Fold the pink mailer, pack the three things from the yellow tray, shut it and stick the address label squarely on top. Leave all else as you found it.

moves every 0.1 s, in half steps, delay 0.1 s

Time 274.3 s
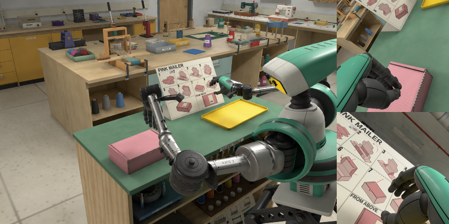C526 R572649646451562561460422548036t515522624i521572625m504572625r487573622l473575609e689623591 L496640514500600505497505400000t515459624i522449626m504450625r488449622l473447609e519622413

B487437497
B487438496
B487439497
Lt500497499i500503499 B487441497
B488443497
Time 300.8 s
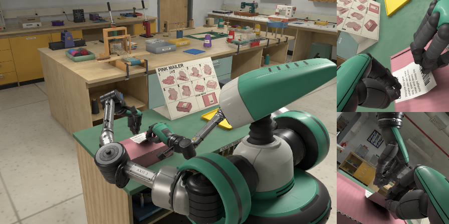C526 R482657515451564559459423549000t515542624i522552625m504553625r488548620l472550610e580615522 L468657528500600506437504423000t515459624i521449626m504450625r488449622l473447609e463626428

L509528505e502508502
L504528500
L500526500
L500526500
L500518500
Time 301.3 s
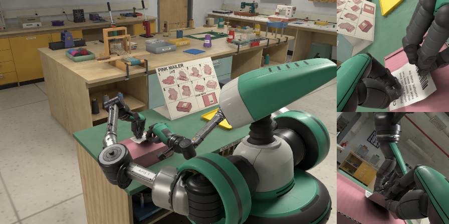C526 R482657514451564559459423549000t515542624i522552625m504553625r488548620l472550610e580615522 L469663529500600507436505424000t515458624i521449626m504450625r488449622l473447609e464629428

Lt502485494i499509496m500503498
L498516500t504474488i498516493m500507496
Lt505469483i498519491m501508495
Rt502516493i498487494 Lt505471484i497518491
hold
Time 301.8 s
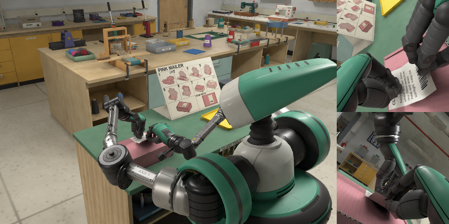C526 R482657514451564559459423549000t515542624i521552625m504553625r488548620l472550610e580615522 L470663529500600507436506424000t514454622i522451625m505451625r488449622l473447609e463629428

Rt502512495i499490496m500496498
Rt501504499i500497499m500499500 Lt505474486
Rt501500500i501501500m500501500r500501500l500501500
Rt500499500i501502500m500502500r500502500l500502500
R498500502t500498500i501502500m500502500r500503500l500503500
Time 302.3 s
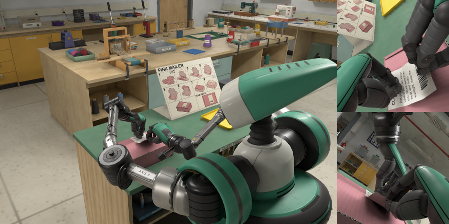C526 R482657514451564559459423549000t515541624i521554625m504554625r488549620l472551610e580615522 L470663529501600507436506424000t514453622i522451625m505450625r488449622l473447609e463629428

Rt500497500i500502500m500503500r500503500l500503500 Lt504477487i498514493m499507496
Rt500494500i500504500m500504500r500507500l500505500 Lt503485493i498510496m499504498
Rt500494500r500507501l500507500 Lt502494496i501505498m499502499
Rt500495500i500503500r499506501l500507500 Lt503502499i504501500m499499500
Rr499504501 Lt501504500i501500500m499499501
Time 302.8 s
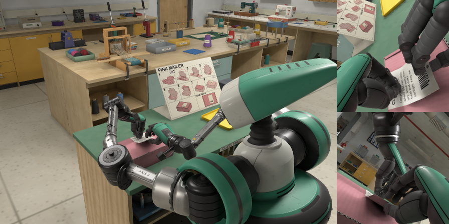C526 R482657515451564559459423549009t515534624i522558625m504558625r488557621l472559609e580615522 L469663529501600507436506424000t513455622i522450625m503450625r488449622l473447609e463629428

Rt499496500i500503500m500503500r499504501l500505500 Li500499501
Rt499495500i500504500m500504500r500505500l500505500
Rr500504500 Lm500499501
Rt499497499
Rt499496499i500503500m500503500r500503500l500502500 Lt502494498i500501499m501500500
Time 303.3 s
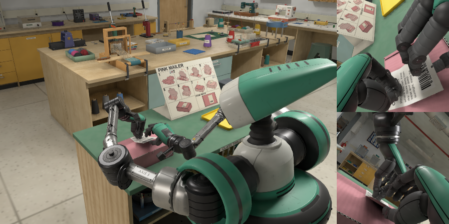C526 R482657515451564559459423549018t515529624i521562625m504562625r487563621l473565610e580615522 L470663529500600507436506424000t513458622i522451625m503450625r488449622l473447609e463629428

R500498500r500503500l500502500 Lt503482493i499508496m501504498
Rt499496500i500503500m500503500r500503500l500503500 L498514498t505471485i498515492m501507496
R505496493m500502500r500502500 Lt505472486m501507497
R511494487t499497500i500502500m500502500r500502500l500502500 Lm501507497
R519492476m500502500e502490500 Lt507475487i500514493
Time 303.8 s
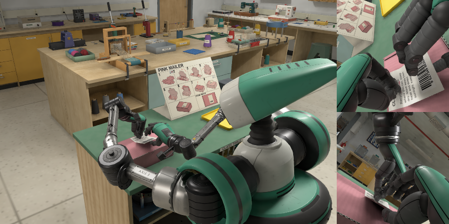C526 R483656513451564559459423549026t515525624i521566625m504566625r487566621l473568609e580615522 L470663529500600507436506424000t510453621i518452624m503449625r488449622l473447609e463629428

R525488469498500498500t500500501i500502500m500502500r500502500l500502500e502486500 Lt508475487m502509496
R535472456489500491500t501502501e510480501 Li500515493
R540458449484502486500e514476502
R530464464487502489500
Lt504483492i498510495m500507497
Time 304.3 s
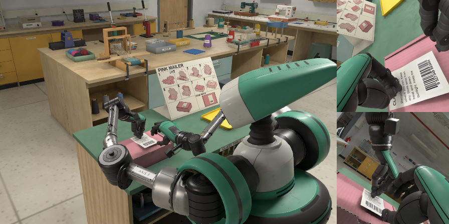C526 R491650503455571554455430555027t515526625i522568625m504568625r487568621l473570609e582610523 L470663529500600507436506424000t513451621i522453624m505449625r488449622l473447609e464629428

R500500500498500498500 Lt503491496i499505498m499505499
Lt502500500i499501500m499502500
Lt501504501i500497501m499500501
Lt501504501
Lm500499501
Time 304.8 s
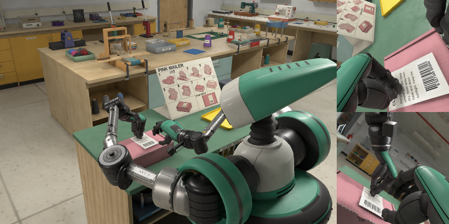C526 R492650503456572553454430555027t515526625i522568625m504568625r487568621l473570609e582610523 L470663529500600507436506424000t512455622i522452625m503450625r488449622l473447609e463629428

R494500503 Lt501501500
R494500503 Lt502490496i500504498m500502500
Lt504478489i499511495m501505498
Lt505473486i498513493m501507497
Lt505475487i496510495m501507497
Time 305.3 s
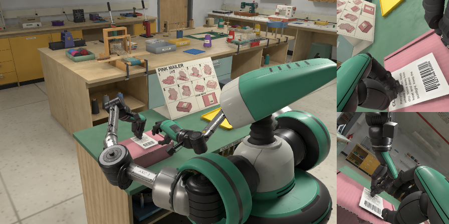C526 R491649503455572553454431555027t515526625i522568625m504568625r487568621l473570609e582610523 L470664529500600507436506424000t513452620i523457623m503450624r488449622l473447609e464629428

Lt505477488m501508497
R514496518498496496500 L496504498i500511494
R544490551495488493500e598486525 L496488500t509477488m503510496
R569482576491482489500t500499500i499501500m500501500r500501500l500501500e654482528 L500476498i501512494
R580478583488480487500e679484515 L513470490500502500500t507479488i501511495m503510496
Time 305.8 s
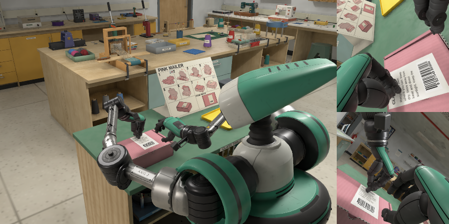C526 R498648511455575548447434554027t515526625i521568625m504568625r487569621l473570609e598608527 L469662529500600506436505424000t512449620i520456623m502448625r488449622l473447609e463628428

R582476579488480487500i500501500e677500495 L523476475t504486492i501507497m502508497
R579478575488480487500e669510478 L530486462t503494496i502503499m501506498
R575480576488480487500i500501500m500501500r500501500l500501500 L528500462t502501499i503498501m501504499
R576478580488480487500 L523514471t499507501i500494502m500501500
R578480581488480487500 L514526482
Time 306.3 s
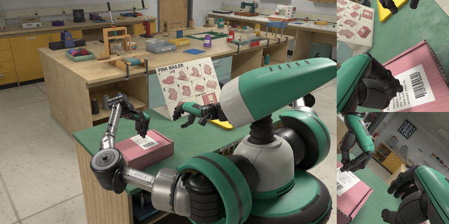C526 R516643529457583535433445549029t515525625i521569625m504569625r487570621l473572609e632609524 L475659522500600507435505424000t513451620i523455624m503449626r488449622l473447609e460628421

R578478581491480489500 L507530493t499505501i501495502
R576478580491480489500t500499500 L502526498500502500500i502495502
R576478580490480487500
R560482561491484491500 L500496498
R530490533495490495500 L500478498t499504501
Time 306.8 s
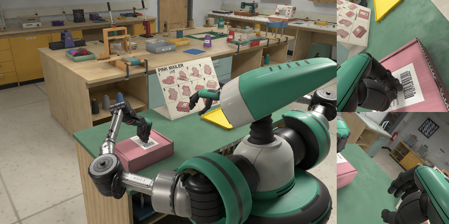C526 R536638550461590520420457541030t515524625i521570625m504570625r487570621l473572609e656617511 L477664520500600507434505425000t513454620i524452625m503449625r488449622l473447609e458631419

L507468491
L518470478
L526486467
L528502462e482498466
L523516471e487504471
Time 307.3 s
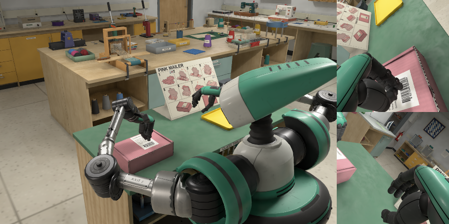C526 R537637551462591519418458540030t515524625i521570625m504570625r487570621l473572609e656617511 L480659516500600507434505425000t512455620i524451625m503449626r488449622l473447609e457630416

L512522484
R500498500 L504522498
L500526500t499502501
L500522500
Li499500500
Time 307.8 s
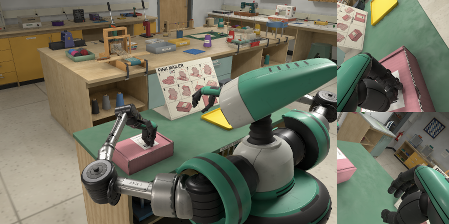C526 R537637551462591519418458540030t515524625i521570625m504570625r487570621l473572609e656617511 L483664513500600507434506425000t512456620i524451625m503450625r488449622l473447609e455632412

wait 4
R500498500
R500498498
hold
Li500501499
hold
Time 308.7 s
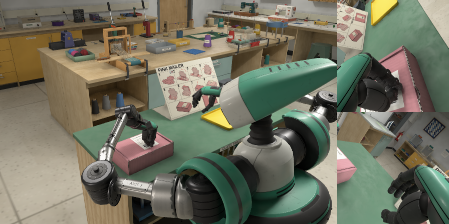C526 R537637550462591519418458540030t515524625i521570625m504570625r487570621l473572609e656618511 L483664513500600508434506425000t512456621i523451625m503450625r488449622l473447609e455632412

hold
R500500500 L500490498t499501500
L500470498
L500452498
L497450494500498500500i501497501
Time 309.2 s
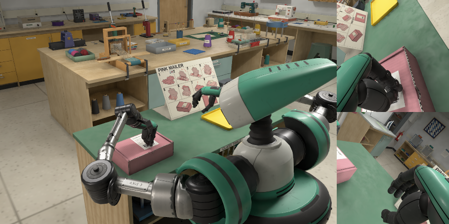C526 R537638550462591518418458540030t515524625i521570625m504570625r487570621l473572609e656618511 L482662513500600507434505425000t511457621i523454624m503449626r488449622l473447609e455631412

L488452483500494498500t500501501i501496502m500499500r500499500l500499500
L475452473502490498500t500505501i501494502m500496500r500496500l500496500
L459452457502484496500t499508501i500491502m500493500r500494500l500495500e482480450
L445454444502480496500t500506501i500494501m501495500l500495500e480480434
L434456433504476496500t501506501i500490501m501494500r500494500l500494500e480486420
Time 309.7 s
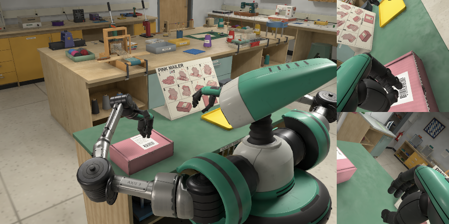C526 R537637550462591518418458540030t515524625i521570625m504570625r487570621l473572609e656617511 L477649506501600508441507419002t511463622i523446626m503444626r488445622l473443609e452626403

L429460428504472496500i500493501e484490413
L425464424503470494500t502505502i499493500m500495500r500495500l500495500e488492413
L422464423503472494500t502503501i498498499m500497500e494492414
L422468423503472494500t502504501i498497499m500496500r500495500l500495500e500492415
L429470426502472496500e505490423
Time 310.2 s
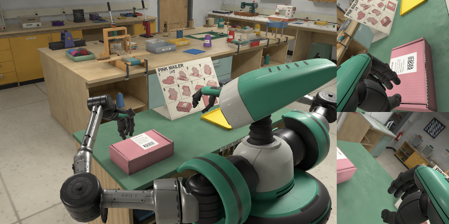C526 R537638550462591518418458540030t515524625i521570625m504570625r487570621l473572609e656618511 L458639488503599512463512408016t513469624i522438626m504438626r488438622l473436609e450624381

L454484451500482496500e505494453
L482494480i500499499
L498500500500500500500t501500500
hold
hold
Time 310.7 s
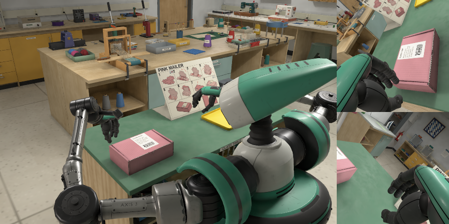C526 R537637550462591519418458540030t515524625i521570625m504570625r487570621l473572609e656618511 L451636480504599513473514405020t514471624i521436625m504435626r488435622l473433609e450623375

hold
hold
hold
hold
hold
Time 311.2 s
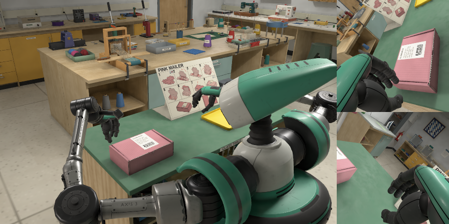C526 R537637550462591519418458540030t515524625i521570625m504570625r487570621l473572609e656618511 L451636480504599513473514405020t515471624i521435625m504435626r488435622l473433609e450623375

hold
hold
hold
hold
hold
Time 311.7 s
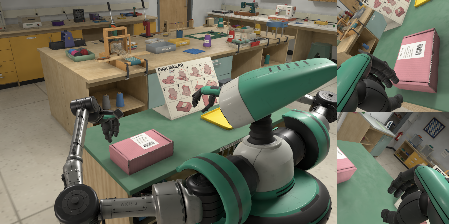C526 R537637550462591519418458540030t515524625i521570625m504570625r487570621l473572609e656618511 L451636480504599513473514405020t515471624i521435625m504435626r488435622l473433609e450623375

done
